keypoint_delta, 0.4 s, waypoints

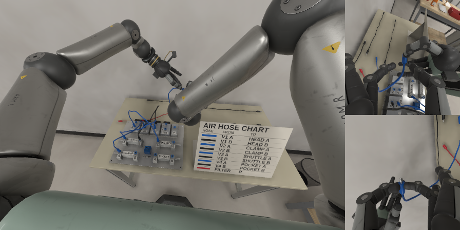R 72 376 495, 3 26 97, -27 93 -24, 5, tips 0 -13 128, 23 78 145, 0 9 130, -23 78 145. L 34 349 502, 72 67 -19, -2 -25 -97, 29, tips 0 24 145, 23 -103 129, 0 -22 147, -23 -101 130. Base. Head 6 49. Camera 1553, 0 76 65, 100 0 0

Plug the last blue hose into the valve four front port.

R500500500499504499501495501t500514490i500500500m500477482r500500500 L506505497501500504501498495t500500500i500501500m500500500r500499499 B500500500 E500499
